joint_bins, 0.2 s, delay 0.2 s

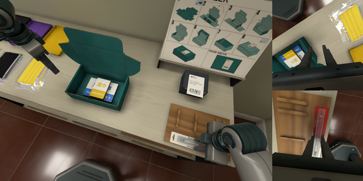R joints 91 72 -86 97 91 -95 -64, 555 -524 24, 0 0 -100, -100 1 0, 25. L joints 113 31 -104 84 110 -91 29, 667 188 152, 0 0 -100, 37 93 0, 39. Torso joints 538. Base. Camera 446 -273 629, 42 12 -90, 29 -96 0

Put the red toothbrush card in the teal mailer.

128 128 128 130 127 129 129 39 128 128 128 128 128 128 128 77 128 128 128 128
